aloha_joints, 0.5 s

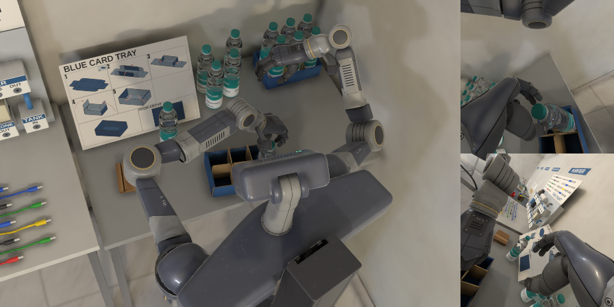R joints 70 76 -39 77 113 -99 -45, 459 -351 353, 19 32 -93, 46 80 37, 52, tips 15 13 124, 24 80 125, 7 81 125, -10 40 66, -21 40 59. L joints -17 99 -93 70 106 -54 -12, 335 -274 215, 0 0 -100, 13 99 0, 42, tips 15 -18 124, 24 -75 126, 6 -75 125, -10 -41 64, -21 -39 57. Torso joints 538. Base. Camera -308 469 1635, 40 -37 -84, -59 -80 7
[-0.305, 1.721, -1.616, 1.224, 1.857, -0.941, -0.215, 0.44, 0.015, -0.018, 0.124, 0.024, -0.075, 0.126, 0.006, -0.075, 0.125, -0.010, -0.041, 0.064, -0.021, -0.039, 0.057, 1.220, 1.331, -0.683, 1.347, 1.970, -1.735, -0.787, 0.54, 0.015, 0.013, 0.124, 0.024, 0.080, 0.125, 0.007, 0.081, 0.125, -0.010, 0.040, 0.066, -0.021, 0.040, 0.059, 0.538, 0.000, 0.000, 0.000]

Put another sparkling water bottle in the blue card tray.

[-0.289, 1.782, -1.564, 1.195, 1.899, -1.017, -0.218, 0.44, 0.015, -0.018, 0.124, 0.024, -0.075, 0.126, 0.006, -0.075, 0.125, -0.010, -0.040, 0.065, -0.021, -0.039, 0.059, 1.220, 1.332, -0.683, 1.348, 1.970, -1.735, -0.786, 0.55, 0.015, 0.014, 0.124, 0.024, 0.080, 0.125, 0.007, 0.080, 0.125, -0.010, 0.040, 0.066, -0.021, 0.040, 0.059, 0.537, 0.000, 0.000, 0.000]
